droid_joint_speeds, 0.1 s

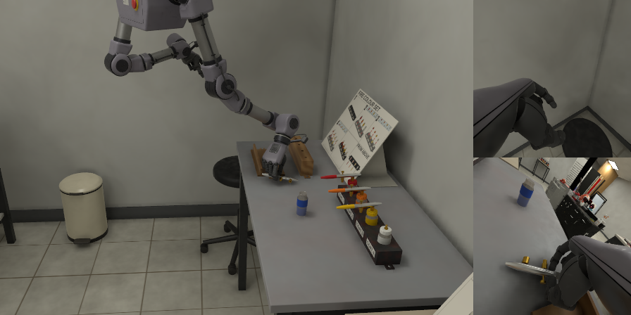R joints 9 8 50 -9 -94 155, 281 -419 9, -2 -2 -100, -92 -40 3, 0, tips 15 34 108, 22 55 109, 5 44 64, -12 41 57, -27 39 53. L joints -23 1 124 -14 -58 63, 388 301 253, 36 -30 -88, -64 -77 0, 28, tips 15 -17 125, 23 -76 126, 5 -43 74, -11 -40 66, -27 -38 59. Torso joints 718. Base. Camera -757 -1631 826, 52 74 -42, 82 -57 1

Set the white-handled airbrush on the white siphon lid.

[-0.36, 0.22, 1.06, 0.57, -0.34, -0.29, 1.00, 0.000, 0.000, 0.000, 0.000, 0.000, 0.000, 0.000, 0.000, 0.000, 0.000, 0.000, 0.000, 0.000, 0.000, 0.000, 0.01, 0.00, 0.00, 0.00, 0.00, 0.00, 0.71, 0.000, 0.000, 0.000, 0.000, 0.000, 0.000, 0.000, 0.000, 0.000, 0.000, 0.000, 0.000, 0.000, 0.000, 0.000, 0.000, 0.000, 0.000, 0.00]
